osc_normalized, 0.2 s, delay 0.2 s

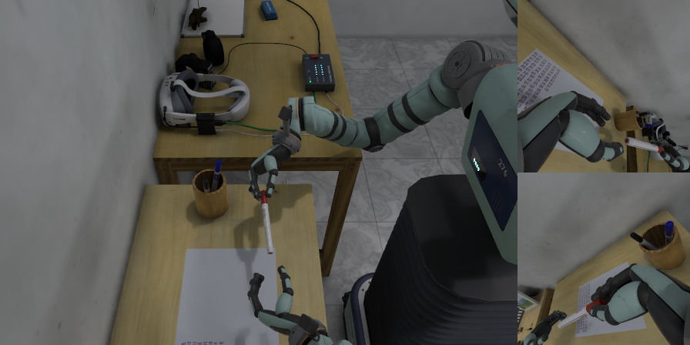R 534 -24 186, -1 99 -12, 83 -5 -55, 4, tips 13 29 105, 20 45 106, 5 46 105. L 524 147 166, 6 -100 2, -82 -3 57, 36, tips 13 -15 104, 20 -63 105, 6 -63 105. Camera 540 479 843, 0 -65 -76, -100 0 -1

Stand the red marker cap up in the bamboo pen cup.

[0.029, -0.039, 0.042, -0.174, -0.126, 0.036, 1.00, 0.000, 0.000, 0.000, 0.000, 0.000, 0.000, 0.001, 0.008, 0.003, 0.000, 0.000, 0.000, 0.000, 0.000, 0.000, 0.12, 0.000, 0.000, 0.000, 0.000, 0.000, 0.000, 0.000, 0.000, 0.000]
